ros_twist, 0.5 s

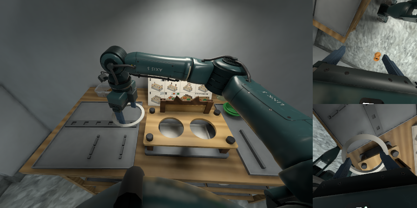R 437 44 207, 0 -1 -100, 90 -44 1, 85. L 239 411 276, 1 0 -100, -98 -18 -1, 110. Base. Head -10 42. Camera 112 -14 534, 73 -12 -67, -17 -99 0

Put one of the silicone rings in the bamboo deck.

right_twist: {linear: {x: 0.000, y: 0.000, z: 0.000}, angular: {x: 0.00, y: 0.00, z: 0.00}}
right_gripper: {position: 0.098}
left_twist: {linear: {x: 0.000, y: 0.000, z: 0.000}, angular: {x: 0.00, y: 0.00, z: 0.00}}
left_gripper: {position: 0.110}
cmd_vel: {linear: {x: -0.003, y: -0.013}, angular: {z: -0.001}}
head: {pan: 0.00, tilt: 0.00}
